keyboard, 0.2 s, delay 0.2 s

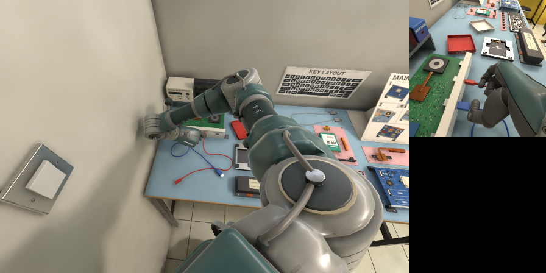R -46 655 464, 11 87 49, 97 1 -24, 15, tips 17 26 107, 17 67 108, 7 43 74, -10 41 64, -21 39 59. Base. Head -42 55. Camera 720, 0 82 57, 100 0 0

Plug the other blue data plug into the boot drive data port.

> d16 s9 e8 ring 0 -1 1
